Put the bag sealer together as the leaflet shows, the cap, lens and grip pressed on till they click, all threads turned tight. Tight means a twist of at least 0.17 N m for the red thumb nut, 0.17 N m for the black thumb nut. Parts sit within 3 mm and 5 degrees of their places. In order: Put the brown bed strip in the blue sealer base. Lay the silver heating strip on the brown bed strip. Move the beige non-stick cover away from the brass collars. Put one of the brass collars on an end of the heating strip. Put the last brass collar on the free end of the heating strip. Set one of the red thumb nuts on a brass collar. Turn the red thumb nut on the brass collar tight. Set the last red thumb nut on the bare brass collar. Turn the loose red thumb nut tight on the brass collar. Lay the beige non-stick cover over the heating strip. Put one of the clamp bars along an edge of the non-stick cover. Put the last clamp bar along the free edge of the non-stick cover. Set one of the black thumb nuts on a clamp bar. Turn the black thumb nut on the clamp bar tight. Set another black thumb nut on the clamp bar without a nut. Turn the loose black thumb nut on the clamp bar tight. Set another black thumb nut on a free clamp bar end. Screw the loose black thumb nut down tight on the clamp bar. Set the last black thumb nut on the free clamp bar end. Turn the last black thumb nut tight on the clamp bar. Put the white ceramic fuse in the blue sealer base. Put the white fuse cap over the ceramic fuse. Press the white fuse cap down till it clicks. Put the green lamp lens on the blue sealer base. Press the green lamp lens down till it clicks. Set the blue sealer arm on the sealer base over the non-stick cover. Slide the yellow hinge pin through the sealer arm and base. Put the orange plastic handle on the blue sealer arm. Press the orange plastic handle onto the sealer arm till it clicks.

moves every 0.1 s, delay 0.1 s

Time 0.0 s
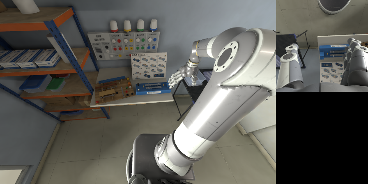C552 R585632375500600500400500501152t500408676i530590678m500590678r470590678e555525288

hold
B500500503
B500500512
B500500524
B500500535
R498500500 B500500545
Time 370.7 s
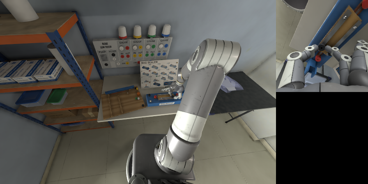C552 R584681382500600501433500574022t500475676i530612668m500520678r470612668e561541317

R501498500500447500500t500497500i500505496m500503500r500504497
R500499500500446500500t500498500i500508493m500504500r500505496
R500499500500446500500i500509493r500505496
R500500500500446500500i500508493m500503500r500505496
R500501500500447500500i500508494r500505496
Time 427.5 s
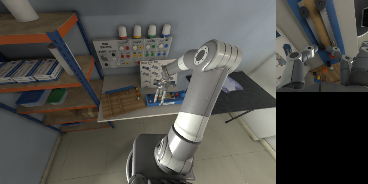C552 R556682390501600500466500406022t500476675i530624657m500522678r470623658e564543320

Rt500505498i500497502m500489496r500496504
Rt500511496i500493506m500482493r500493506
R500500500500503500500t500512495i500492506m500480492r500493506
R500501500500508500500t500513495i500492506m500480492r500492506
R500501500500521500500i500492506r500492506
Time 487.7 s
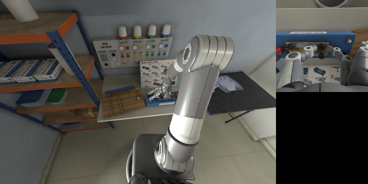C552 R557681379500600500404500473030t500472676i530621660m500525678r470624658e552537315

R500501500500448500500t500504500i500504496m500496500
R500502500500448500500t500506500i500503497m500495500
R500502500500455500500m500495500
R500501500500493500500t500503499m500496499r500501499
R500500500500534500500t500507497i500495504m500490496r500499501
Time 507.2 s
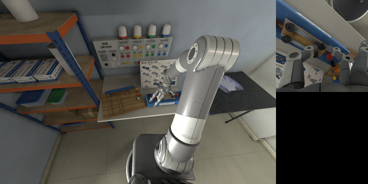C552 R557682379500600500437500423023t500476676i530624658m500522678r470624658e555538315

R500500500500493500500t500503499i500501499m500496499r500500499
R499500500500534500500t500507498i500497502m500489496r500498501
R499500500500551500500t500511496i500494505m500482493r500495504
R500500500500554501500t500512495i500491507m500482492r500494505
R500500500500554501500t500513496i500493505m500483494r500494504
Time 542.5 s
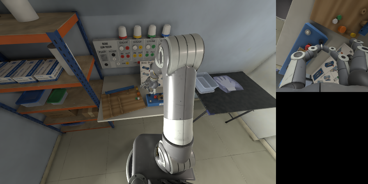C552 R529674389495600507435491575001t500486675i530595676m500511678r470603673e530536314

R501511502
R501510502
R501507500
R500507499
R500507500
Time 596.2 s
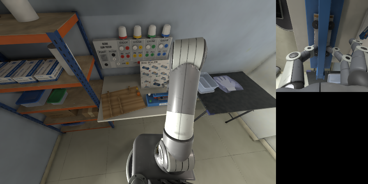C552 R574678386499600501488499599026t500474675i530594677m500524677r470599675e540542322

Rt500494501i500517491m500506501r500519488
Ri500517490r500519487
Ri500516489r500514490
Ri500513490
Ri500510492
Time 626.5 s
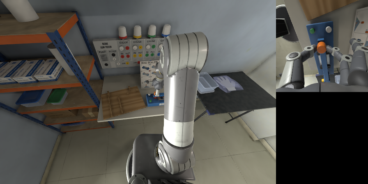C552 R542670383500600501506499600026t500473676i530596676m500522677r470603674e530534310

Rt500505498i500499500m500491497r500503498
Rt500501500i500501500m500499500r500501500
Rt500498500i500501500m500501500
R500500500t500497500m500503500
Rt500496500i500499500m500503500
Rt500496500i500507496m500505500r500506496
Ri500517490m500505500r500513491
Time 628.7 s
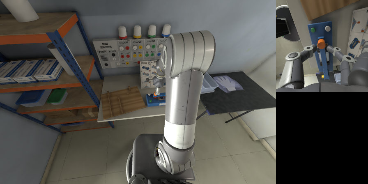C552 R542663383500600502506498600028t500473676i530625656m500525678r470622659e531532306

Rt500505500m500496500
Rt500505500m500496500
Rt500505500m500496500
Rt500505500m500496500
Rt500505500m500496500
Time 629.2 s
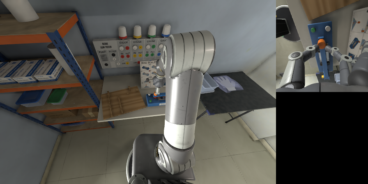C552 R542664383500600502506499600016t500480676i530625656m500519678r470622659e531532306

Rt500505500m500496500
Rt500505500m500496500
R500501500t500505500m500496500
R500502500t500505500m500496500
R500504500t500505500m500496500
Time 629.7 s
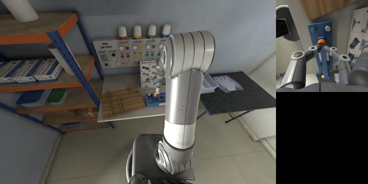C552 R542664383500600501506499600003t500487676i530625656m500513678r470622659e531532306

R500506500m500496500
R500507500m500495500
R500510500t500502499i500499501m500495498
R500513501t500515493i500495504m500477488r500500499
R500516501t500528484i500493506m500459473r500497503
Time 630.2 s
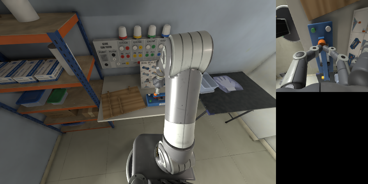C552 R542665383500600502506498600000t500491675i530624657m500510678r470622660e531532308

R500516501t500535478i500492506m500450461r500494505
R501516502t500533479i500492506m500450462r500493505
Ri500492506r500492506
Rt500532480i500492505r500493505
Ri500492505r500493505
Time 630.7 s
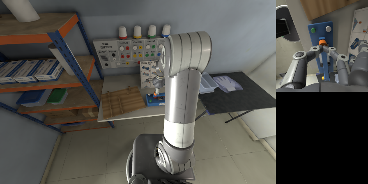C552 R542666384500600502506498600000t500494673i530613666m500509676r470612667e531533309

Ri500492505r500495503
R501514501t500528484i500492505m500455469
R501510501t500523488i500492505m500461476r500497502
R501505501t500519491i500491504m500468482r500493504
R501499501t500514495i500491504m500475488
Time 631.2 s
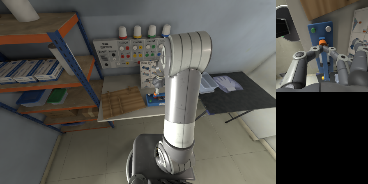C552 R542665383500600501506499600000t500493673i530601674m500509677r470606672e531532308

R501495501t500511496i500497501m500479490r500497501
R501494500t500496499i500511494m500496496r500510493
Rt500480501i500519489m500515500r500517489
Rt500475502i500523486m500522501r500522484
Ri500520486r500515489
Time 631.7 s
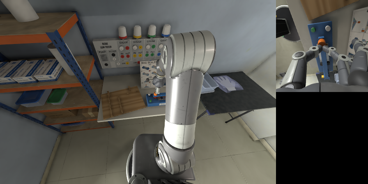C552 R542663383500600502506498600008t500483675i530608669m500515676r470612667e531532306

Rr500509492
Rt500494500
hold
Rr500505496
R500500500r500505496
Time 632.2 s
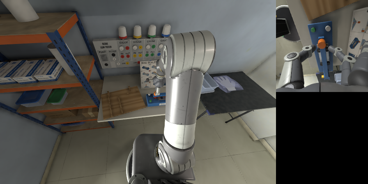C552 R542664383500600502506499600041t500467676i530624657m500531678r470620661e531532306

hold
hold
R500501500
R500502500
R500505500
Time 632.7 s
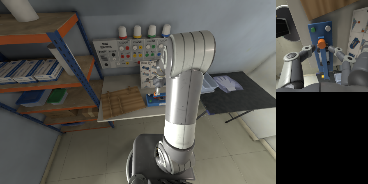C552 R542664383500600501506499600042t500466676i530624657m500531678r470625657e531532306

R500509500
R500512500e496505507
R499512500e496505507
R499510500t500505500m500495500e498504506
R500507501e499503505
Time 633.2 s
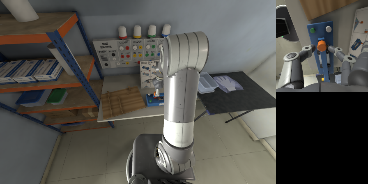C552 R542669383500600501506499600041t500466676i530624657m500531678r470625657e530534310

R501504500t500505500m500495500
Rt500505500m500495500
R500500500t500502500m500499500
Rt500503499i500497502m500495499r500498501
Rt500503499i500493506r500496504
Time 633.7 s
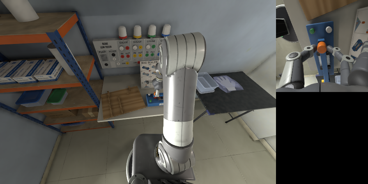C552 R542671383500600501506499600029t500472676i530624658m500525678r470624658e529534310

Ri500493506m500495499r500493506
Rt500503499i500494505r500492506
Ri500493505
Ri500494504r500495503
Ri500495503r500496503
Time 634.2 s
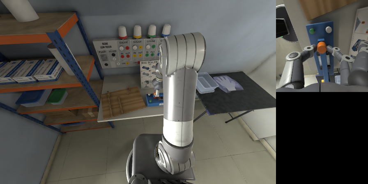C552 R542671383500600501506499600028t500473676i530613666m500524678r470614665e529534310

hold
hold
R500498500
R500496500
R500495500
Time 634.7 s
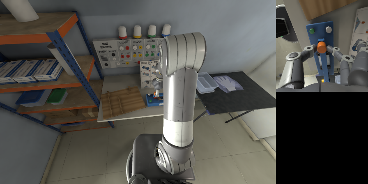C552 R542670383500600502506499600028t500473676i530610667m500524678r470611667e530534310

R500495500
R500496500
hold
hold
hold
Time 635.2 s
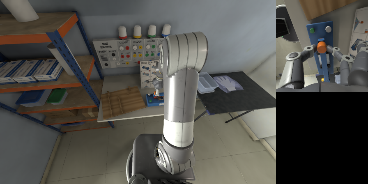C552 R542669383500600502506498600028t500473676i530610667m500524678r470611667e530534309

R500501500
R500502500
R500503500
R500503499
R500502499
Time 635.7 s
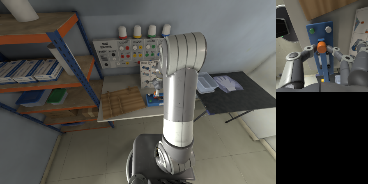C552 R542670383500600501506499600028t500473676i530610667m500524678r470611667e530534310

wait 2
R500500500m500497499r500499500
Rt500501500m500499500r500499500
Rt500499500m500501500r500501500
Rt500497500m500502500r500501500
Rt500496500m500504500
Rt500495500m500505500
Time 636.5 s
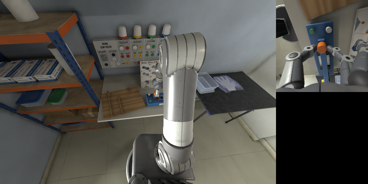C552 R542671383500600502506498600031t500471676i530610667m500526678r470612667e529534310

Rt500494500i500507495m500507500r500506495
Ri500510493r500510492
Ri500510493r500511492
Ri500508494r500508494
hold
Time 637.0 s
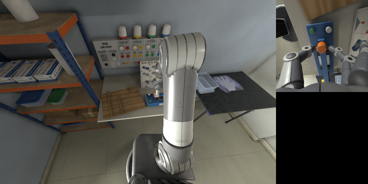C552 R542670383500600502506499600045t500465676i530621660m500533678r470621660e529534310

Rr500502498
Ri500501499
Ri500501499
Rr500503497
R500499500
R501496500
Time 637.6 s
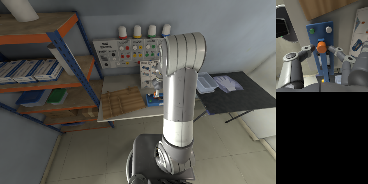C552 R542670383500600501506499600045t500465676i530624657m500533678r470622660e529534310

R501492500500501500500
R503488498500504501500
R506484496500508501500t500498500m500502500
R512482492500515500500
R517481489499522500500t500498500
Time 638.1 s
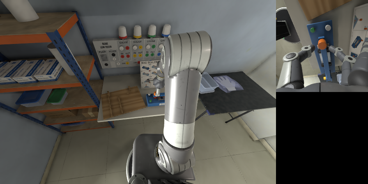C552 R544664382499600502516498599047t500464676i530624657m500534678r470622660e531531305

R522483486499529500500
R527485483499534500500
R528486482499536500500
R528487482499536500500
R529487483499536500500
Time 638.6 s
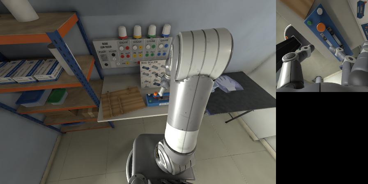C552 R558655373500600501570499571049t500463676i530624657m500535678r470622660e533527296

R528487483499536500500
R525488485499532500500
R520490487499526500500
R514493491499518500500
R509496494499511500500
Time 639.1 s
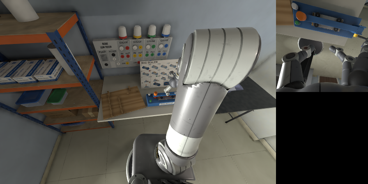C552 R571649365499600500598501519049t500463676i530624657m500535678r470622659e536525290

R505498498500506500500
hold
hold
R500500500
hold
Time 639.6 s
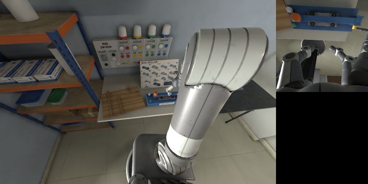C552 R573648364499600500599501511049t500463676i530624657m500535678r470622660e537525290

hold
hold
hold
hold
hold
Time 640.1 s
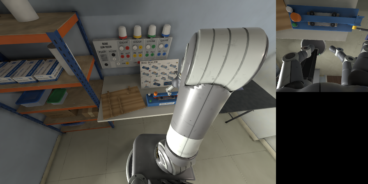C552 R573648364499600500599501511049t500463676i530624657m500535678r470622660e537525290

done
